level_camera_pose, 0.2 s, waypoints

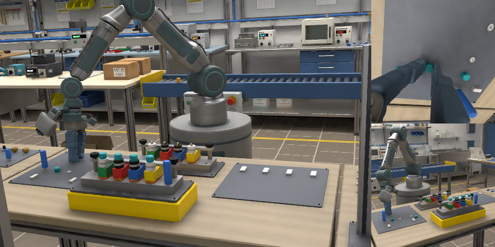R -424 481 1469, -5 99 -16, -34 -16 -93, 18. Base. Camera 496, -2 25 97, 100 6 0
R394620617495599484466484407018 B500500500

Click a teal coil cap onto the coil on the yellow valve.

R394617617495599485466484407009
